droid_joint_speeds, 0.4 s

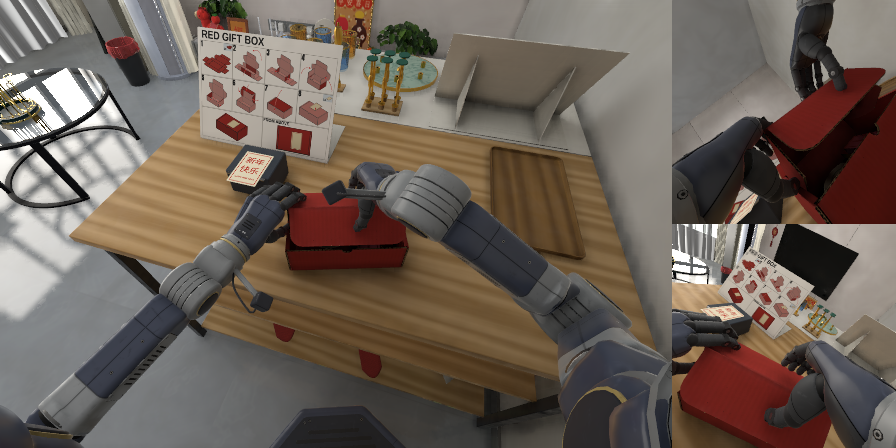R joints 35 51 -70 120 22 -89 61, 483 -61 165, 19 22 -96, 98 0 20, 68, tips 15 5 125, 21 88 126, 4 88 125, -13 88 121, -28 91 109. L joints 81 37 -110 109 20 -4 9, 509 65 118, 67 -42 -61, -46 41 -78, 54, tips 15 -14 124, 21 -84 125, 4 -82 125, -13 -77 121, -27 -79 109. Torso joints 540. Base. Head -3 52. Camera 108 -3 594, 61 -3 -79, -5 -100 0

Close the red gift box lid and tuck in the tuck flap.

[0.21, -0.26, -0.34, -0.01, -0.50, 0.42, -0.02, 0.29, 0.000, 0.000, 0.000, 0.000, 0.000, 0.000, 0.000, 0.000, 0.000, 0.000, 0.000, 0.000, 0.000, 0.000, 0.000, 0.00, 0.00, 0.00, 0.00, 0.00, 0.00, 0.00, 0.41, 0.000, 0.003, 0.000, 0.000, -0.002, 0.000, 0.000, 0.000, 0.000, 0.000, 0.000, 0.000, 0.000, 0.000, 0.000, 0.000, 0.000, 0.000, 0.000, 0.00, 0.00]
